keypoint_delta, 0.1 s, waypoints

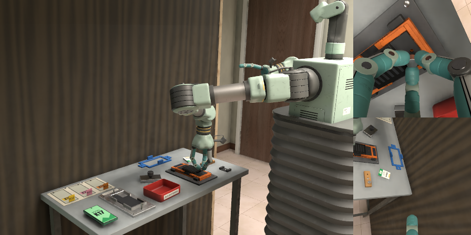R 343 258 1723, -92 32 -22, -27 -13 95, 142, tips 0 -82 147, 71 41 147, -71 41 147. L 117 589 1468, -1 100 0, 64 0 -77, 9, tips 0 12 147, 10 -6 146, -11 -7 146. Camera 648, 0 25 97, 100 -1 0

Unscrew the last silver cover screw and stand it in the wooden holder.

R500500500500500500500500500 L501489511493501505509501494t500493497i491505495m507506496
